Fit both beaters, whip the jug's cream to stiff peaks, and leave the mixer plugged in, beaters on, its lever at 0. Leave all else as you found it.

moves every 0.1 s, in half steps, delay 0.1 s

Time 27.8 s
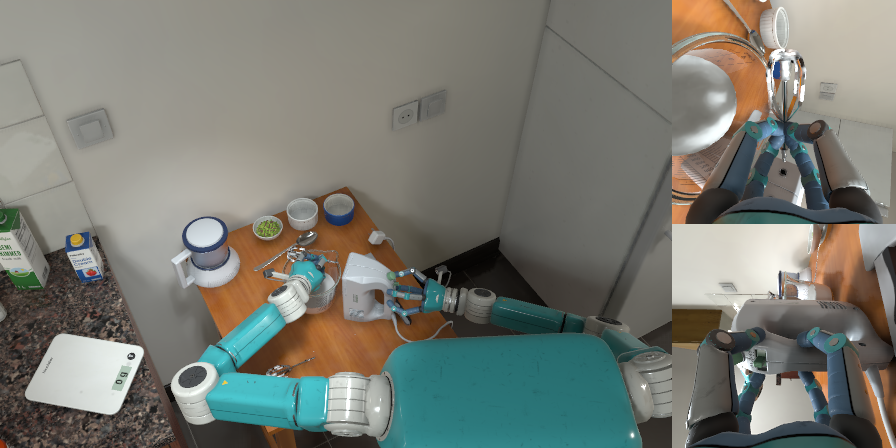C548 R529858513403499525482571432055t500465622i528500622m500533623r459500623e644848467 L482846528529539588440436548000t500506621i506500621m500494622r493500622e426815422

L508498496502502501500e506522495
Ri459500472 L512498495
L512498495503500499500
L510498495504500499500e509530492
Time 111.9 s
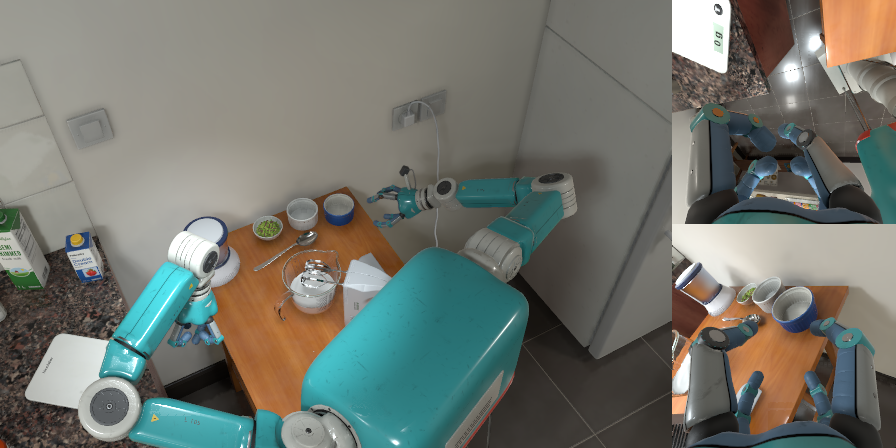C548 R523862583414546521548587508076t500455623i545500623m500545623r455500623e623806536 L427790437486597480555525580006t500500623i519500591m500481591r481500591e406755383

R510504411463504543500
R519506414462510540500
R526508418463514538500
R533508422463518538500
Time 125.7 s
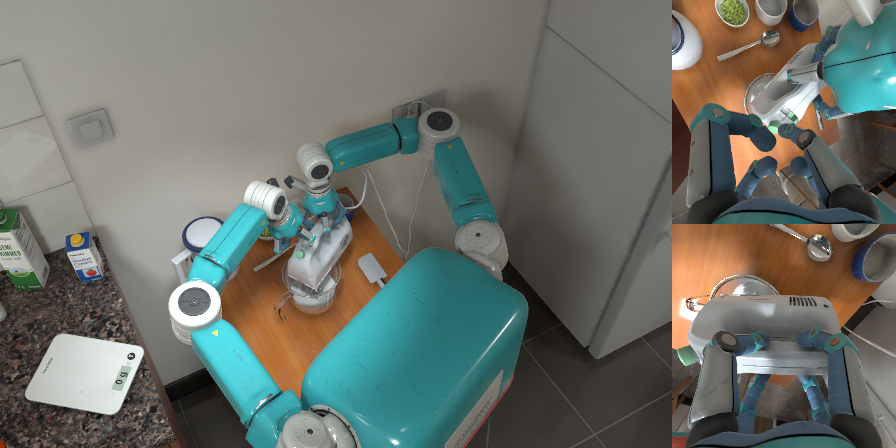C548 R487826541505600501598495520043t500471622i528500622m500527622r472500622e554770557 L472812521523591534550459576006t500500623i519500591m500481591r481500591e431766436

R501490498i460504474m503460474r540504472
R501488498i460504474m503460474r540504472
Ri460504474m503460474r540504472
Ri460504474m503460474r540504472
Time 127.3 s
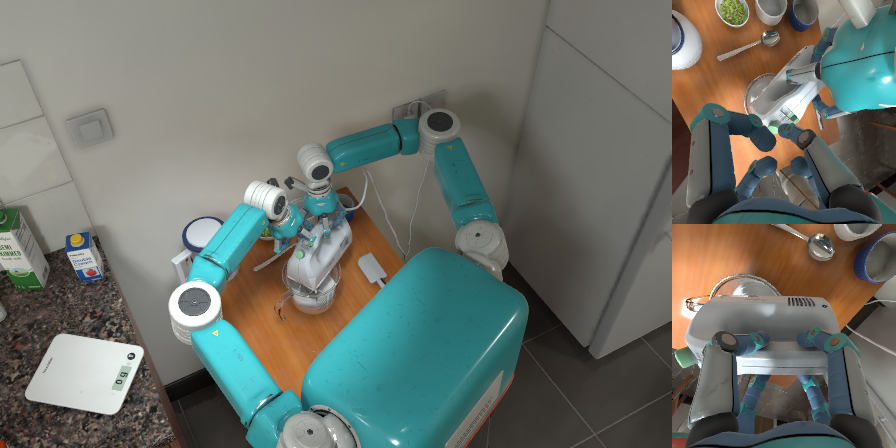C548 R487827541505600500598495520043t500471622i528500622m500527622r472500622e554771557 L472812521523591534550459576006t500500623i519500591m500481591r481500591e431766436

Ri460504474m503460474r539504473 L509500499
Ri460504474m503460474r539504473 L520504498497500501500
Ri460504474m503460474r539504473 L532512498494500505500
Ri460504473m503460474r539504473 L543518497494500506500
Ri460504473m503460474r539504473 L543522497494500505500
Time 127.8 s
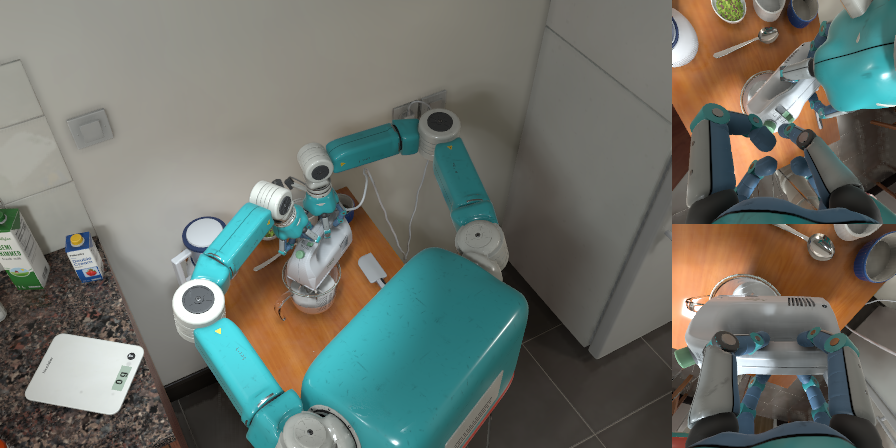C548 R487827541505600500598495520043t500471622i528500622m500527622r472500622e554771558 L475814521521592532550461577006t500500623i519500591m500481591r481500591e434766438

Ri460504473m503460474r539504473 L537526497497500503500
Ri460504473m504460474r539504473 L521526498
Ri460504473m504460473r539504473 L509522499
Ri460504473m504460473r539504473 L503512499
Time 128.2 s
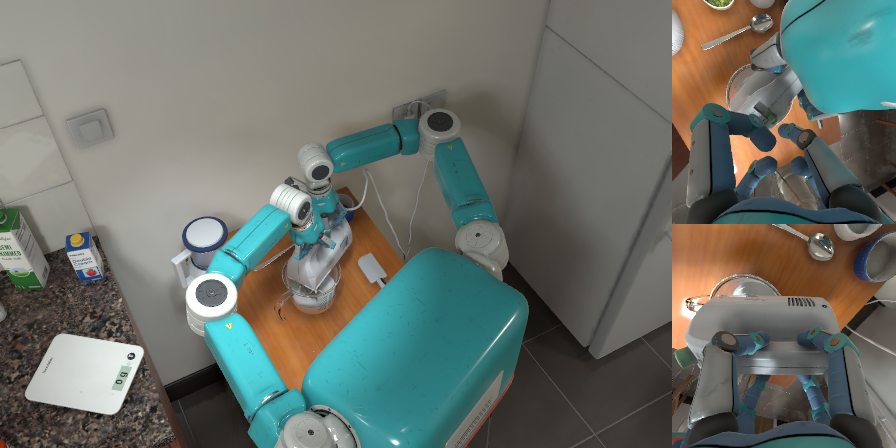C548 R487827541505600500598495520043t500471622i528500622m500527622r472500622e554771558 L483820521519594530552465578006t500500623i519500591m500481591r481500591e438768441

Ri460504473m504460473r539504473
Ri460504473m504460473r539504473
Ri460504473m504460473r539504473
Ri460504474m504460474r539504474
Ri460504474m504460474r539504474
Rt500527487i460504474m504460474r539504474 L500496500
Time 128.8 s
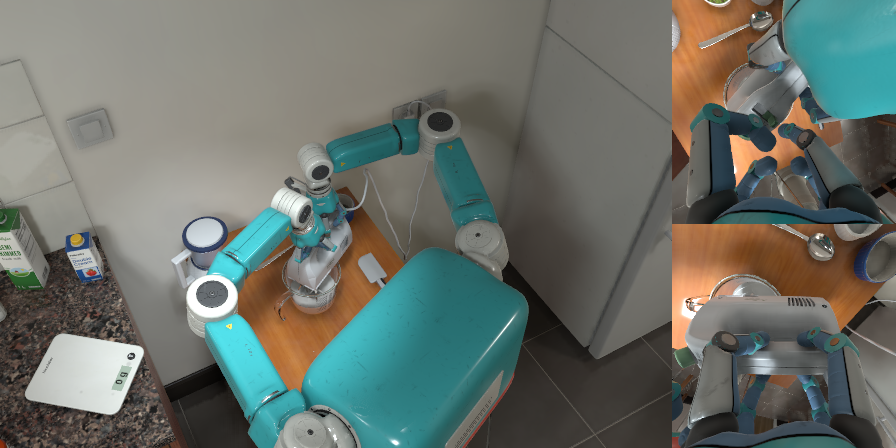C548 R487827541505600500598495520043t500471622i528500622m500527622r472500622e554771558 L483822521519594530552465578006t500500623i519500591m500481591r481500591e438769441

Ri460504474m504460474r539504474
Ri460504474m504460474r539504474
Ri460504473m504460474r539505474
Ri460505473m504460474r539505474
Ri460505473m504460474r539505474
Ri460505473m504460474r539505474 L498498499
Ri460505473m504460474r539505474 L496498501
Ri460505473m504460474r539505474 L492500504
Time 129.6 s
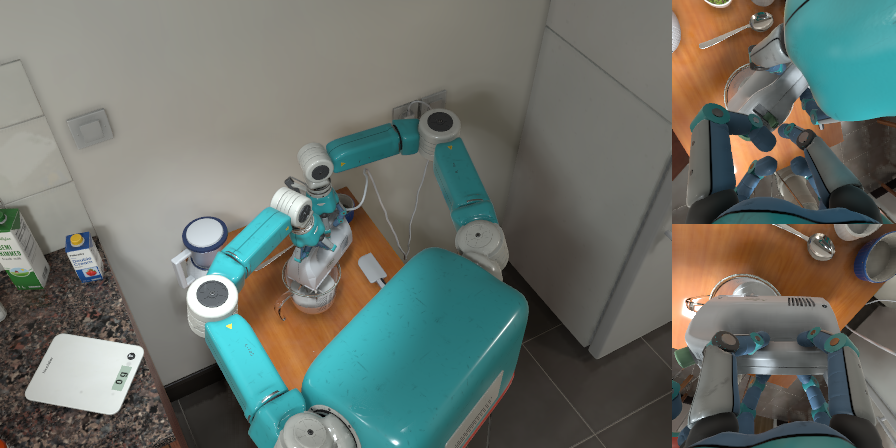C548 R487827541505600500598495520043t500471622i528500622m500527622r472500622e554771558 L482822521519594530552465578006t500500623i519500591m500481591r481500591e438769441

Ri460505473m504460474r539505474 L492500506
Ri459505473m504460474r538505474 L490500505
Ri459505473m504460474r538505474 L488502505
Ri459505473m504460474r538505475 L486500506
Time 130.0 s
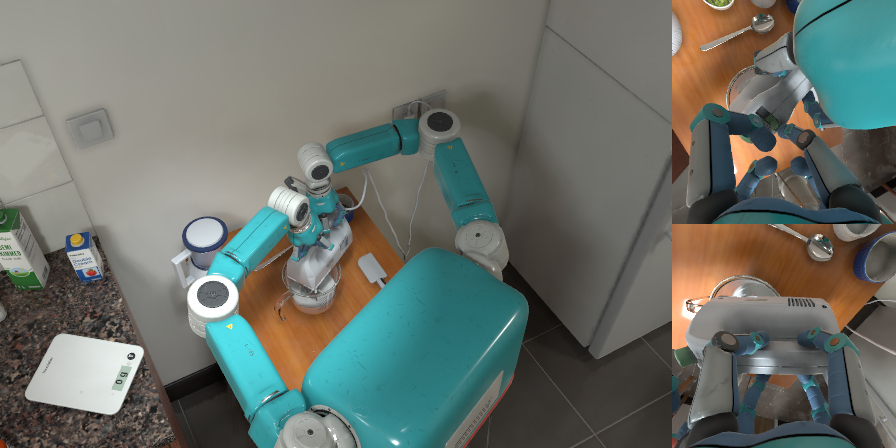C548 R487827541505600500598495519043t500470622i528500622m500527622r472500622e554771557 L481822522519594530552465578005t500500623i519500591m500481591r481500591e438769441

Ri459505473m504460474r538505475 L485500508499498502500
Ri459505473m504460474r538505475 L487502506t500501501
Ri459505473m504460474r538505475 L485502508
Ri459505473m504460474r538505475 L487500506
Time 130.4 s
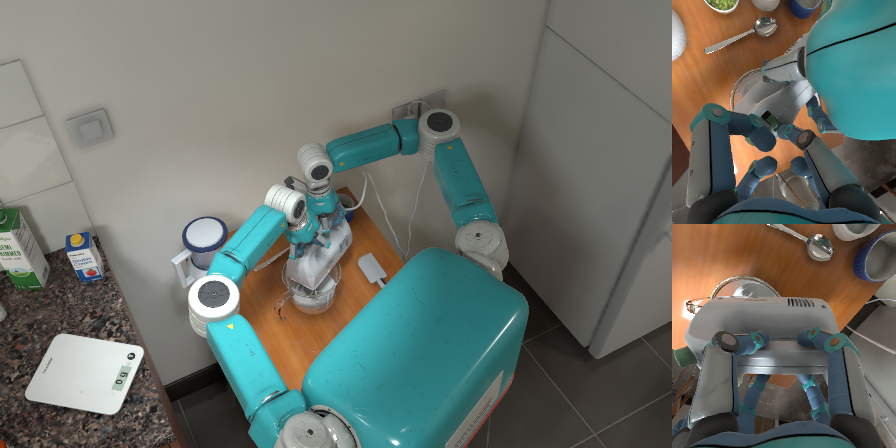C548 R487827541505600500598495519043t500470622i528500622m500527622r472500622e554771557 L479821523519594529551465578005t500499622i519500591m500481591r481500591e438770442

Ri459505473m505460474r538505475 L486498506
Ri459505472m505460474r538505475 L490498505
Ri459505472m505460474r538505475 L487498506t500502501
Rt501527487i459505472m505460474r538505475 L488500505
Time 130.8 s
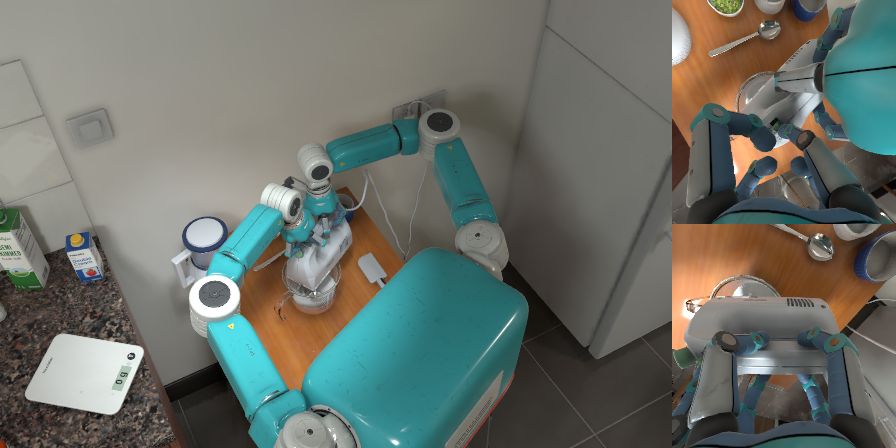C548 R487827541505600500598495519044t500470622i528500622m500527622r472500622e554771558 L477822525519594529551465578006t500500623i519500591m500481591r481500591e439770442

Ri459505472m505460473r537505475 L487500506
Ri459505472m505460473r537505475 L490498505t500501501
Ri459505472m505460474r537505476 L487500506
Ri459505472m505460474r537505476 L483500507
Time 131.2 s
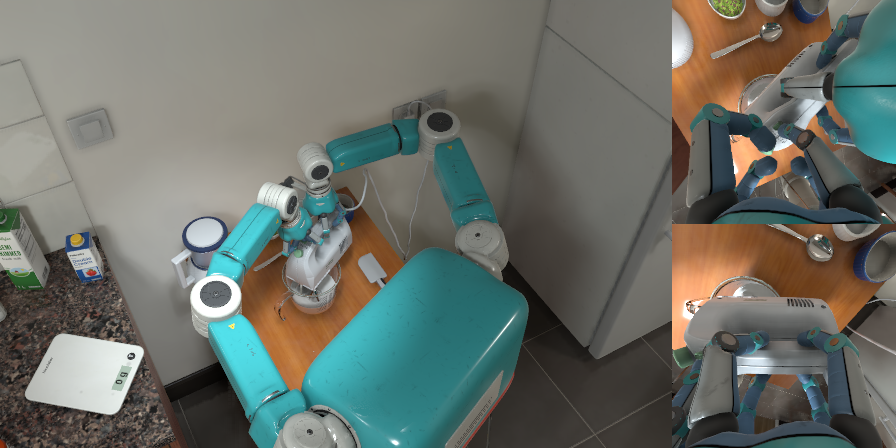C548 R487827541505600500598495518044t500470622i528500622m500527622r472500622e554771558 L475822526519594529552465578006t500500623i519500591m500481591r481500591e439771442

Ri459505472m505460474r537505476 L481500508
Ri459505472m505460474r536505477
Ri459505472m505460474r536505477 L484500505
Rt500531483m500460473r539500474
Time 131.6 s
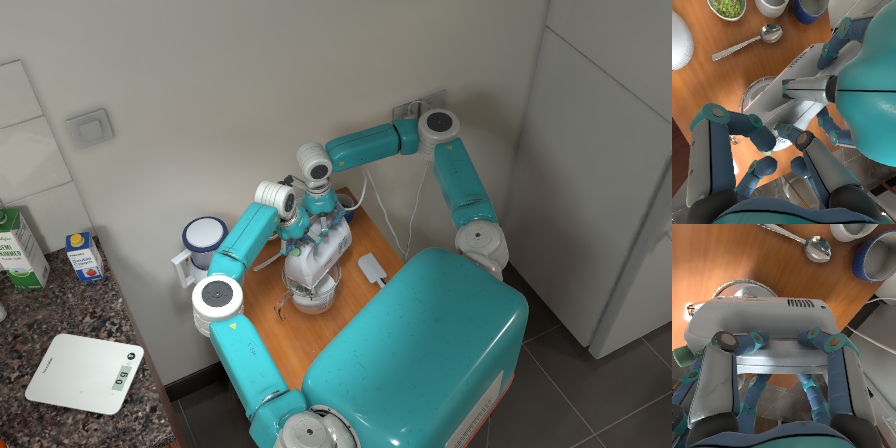C548 R486827542504600500599496516044t500470622i528500623m500527622r473500622e554771557 L474822527520594529552465578005t500500623i519500591m500481591r481500591e440771443

L486500504
Lt500502500
L489498501
L495496494501498503500
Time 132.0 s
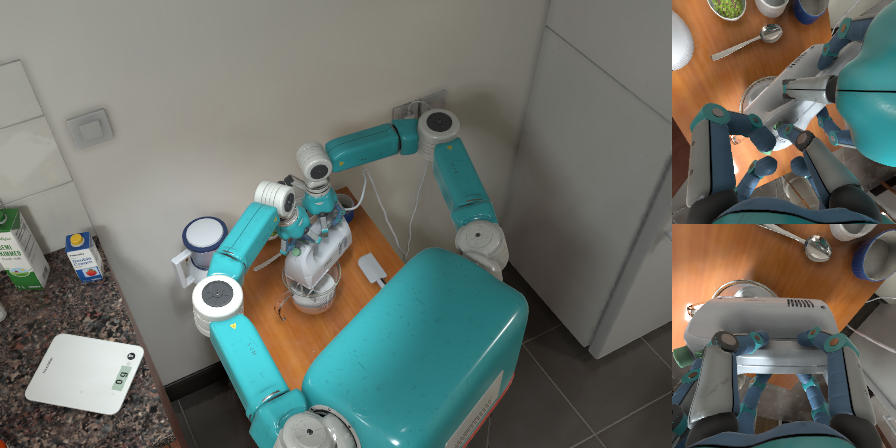C548 R486827542505600500599495516044t500470622i528500623m500527622r473500622e554771557 L474822527520594529552465578006t500500623i519500591m500481591r481500591e440771443

L494486487
L478466483503502505500
L466452483
L471458486501504503500t500499500
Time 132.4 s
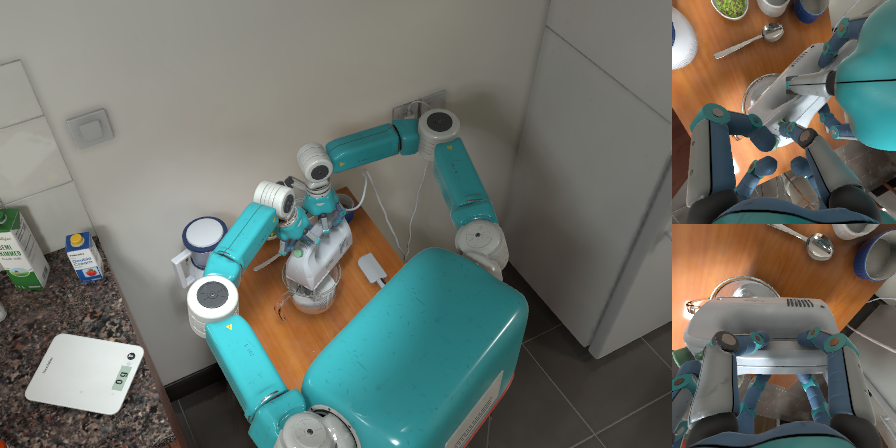C548 R487827541505600500598495518043t500471622i528500622m500527622r472500622e554771557 L472819525519594529553465578008t500502624i519500591m500481591r481500591e437769441

L482472490t500498500
L494486494
L499492496
hold
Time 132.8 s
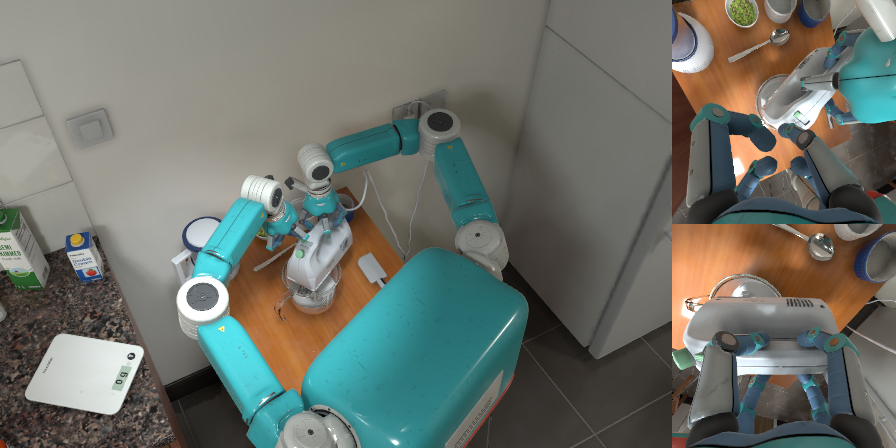C548 R487827541505600500598495520043t500471622i528500622m500528622r472500622e554771558 L468813523518594529554466576006t500500624i519500591m500481591r481500591e434766438

hold
hold
Rt500529484
hold
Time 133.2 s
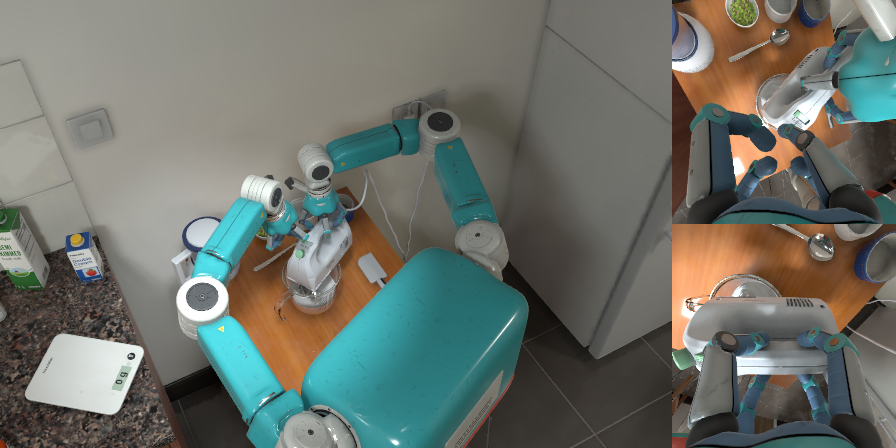C548 R487827541505600500598495520043t500471622i528500622m500528622r472500622e554771558 L467813523518594529554466577006t500500624i519500591m500481591r481500591e434766438

hold
hold
hold
hold
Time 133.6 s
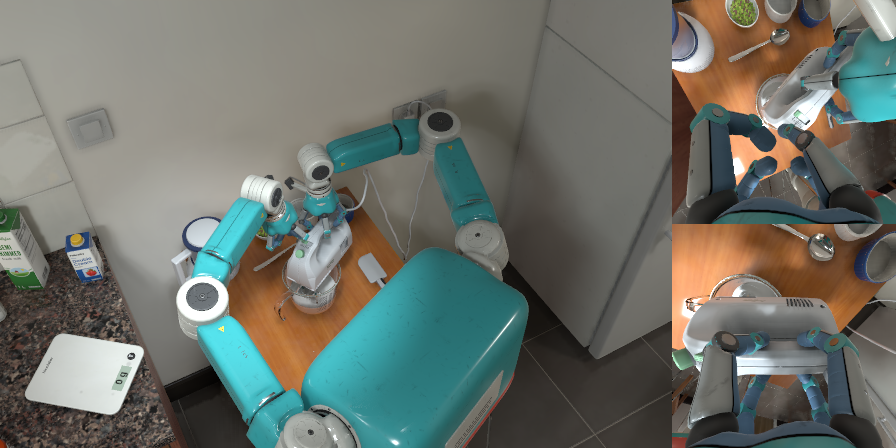C548 R487827541505600500598495520043t500471622i528500622m500528622r472500622e554771558 L467813523518594529554466577006t500500624i519500591m500481591r481500591e434766438

hold
hold
hold
hold
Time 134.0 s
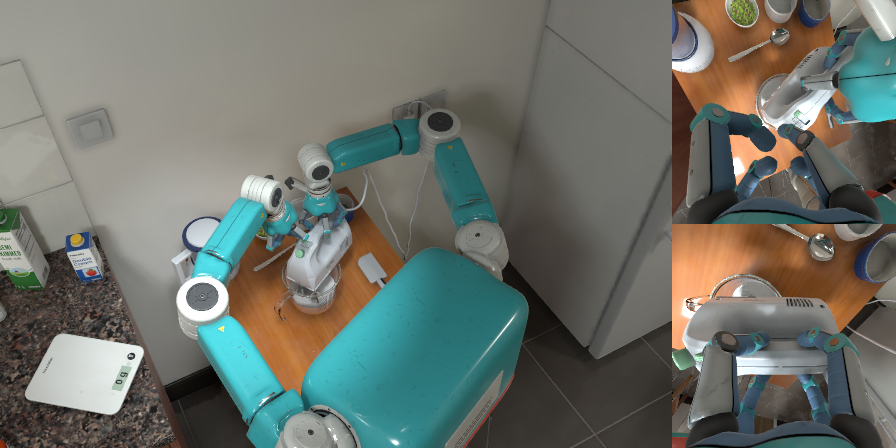C548 R487827541505600500598495520043t500471622i528500622m500528622r472500622e554771558 L467813523518594529554466577006t500500624i519500591m500481591r481500591e434766438

hold
hold
Rt500529485i459501471m499460472r540501473
hold
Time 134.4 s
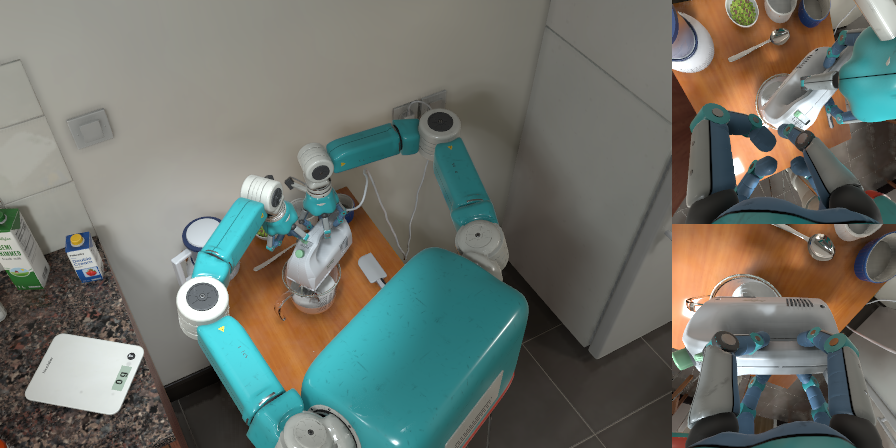C548 R487827541505600500598495520043t500471622i528500622m500528622r472500622e554771558 L468813523518594529554466577006t500500624i519500591m500481591r481500591e434766438

hold
hold
hold
hold
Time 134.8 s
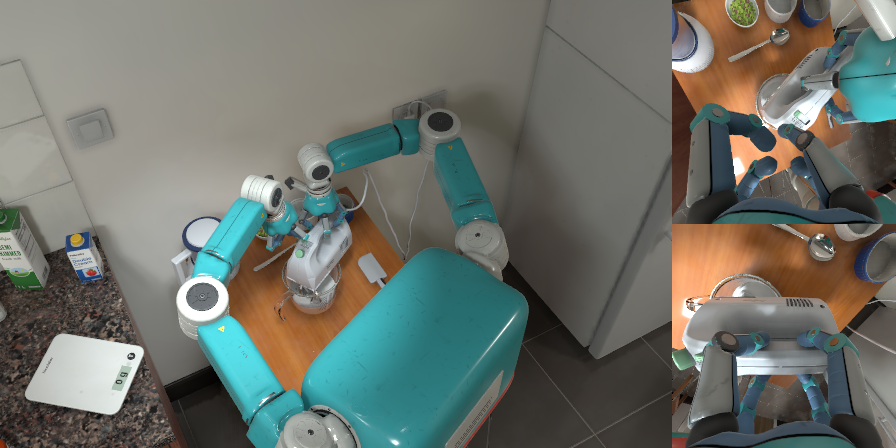C548 R487827541505600500598495520043t500471622i528500622m500528622r472500622e554771558 L468813523518594529554466577006t500500624i519500591m500481591r481500591e434766438

Ri459501471m499460472r540501473
Ri459501471m499460472r540501473
Ri459501471m499460472r540501473
Ri459501471m499460472r540501473
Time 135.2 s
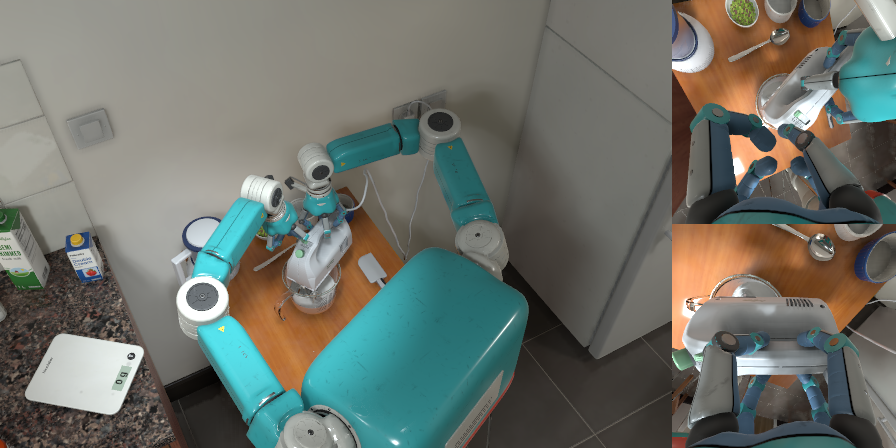C548 R487827541505600500598495520043t500471622i528500622m500528622r472500622e554771558 L468813523518594529554466577006t500500624i519500591m500481591r481500591e434766438

Ri459501471m499460472r540501473
Ri459501471m499460472r540501473
Ri459502471m499460472r540502473
Ri459502471m499460472r540502473
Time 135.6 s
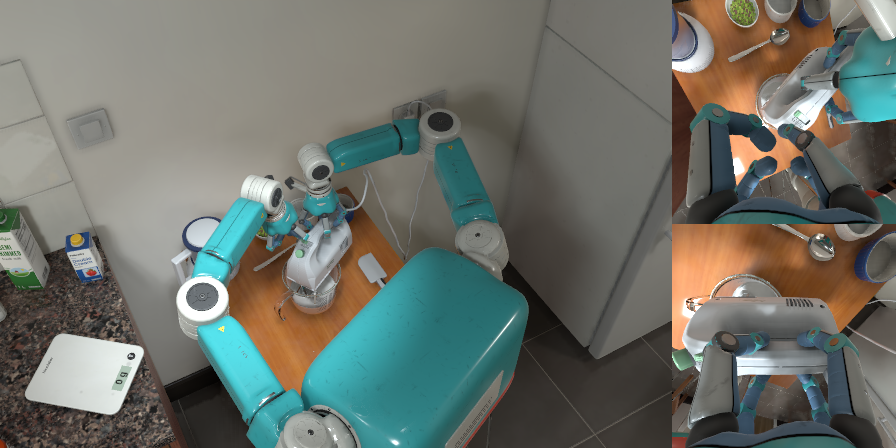C548 R487827541505600500598495520043t500471622i528500622m500528622r472500622e554771558 L467813523518594529554466577006t500500624i519500591m500481591r481500591e434766438

Ri459502471m499460472r540502473
Ri459502471m499460472r540502473
Ri459502471m499460472r540502473
Ri459502471m499460472r540502473
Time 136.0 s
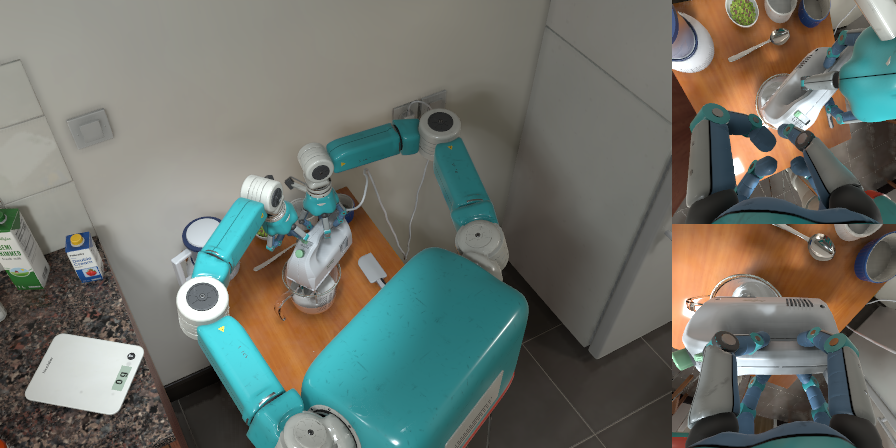C548 R487827541505600500598495520043t500471622i528500622m500528622r472500622e554771558 L467813523518594529554466577006t500500624i519500591m500481591r481500591e434766438

Ri459502471m499460472r540502473
Ri459502471m499460472r540502473
Ri459502471m499460472r540502472
Ri459502472m499460472r540502473
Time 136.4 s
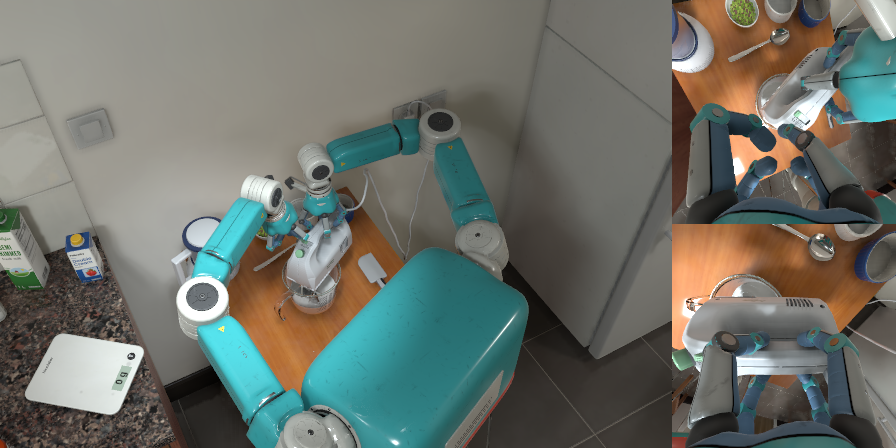C548 R487827541505600500598495520043t500471622i528500622m500528622r472500622e554771558 L467813523518594529554466577006t500500624i519500591m500481591r481500591e434766438

Ri459502472m499460472r540502473
Ri459502472m499460472r540502473
Ri459502472m499460472r540502473
Ri459502472m499460472r540502473
